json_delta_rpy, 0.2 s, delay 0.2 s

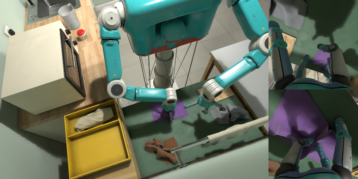R 335 -88 763, 0 0 -100, 11 99 0, 1, tips 0 -5 122, 76 0 122, 0 9 122, -77 0 121. L 410 84 859, 4 -1 -100, 97 -24 4, 34, tips 0 24 123, 96 0 109, 0 -24 123, -96 0 109. Base. Camera 670 -264 1773, -48 0 -88, 25 96 -14

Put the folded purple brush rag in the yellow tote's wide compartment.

{"right": {"position": {"x": -0.2, "y": 0.1, "z": 2.1}, "grip": 0.00, "thumb": {"thumb_x": 0.0, "thumb_y": 6.0, "thumb_z": -5.0}, "middle": {"middle_x": 0.0, "middle_y": -8.0, "middle_z": -7.0}}}
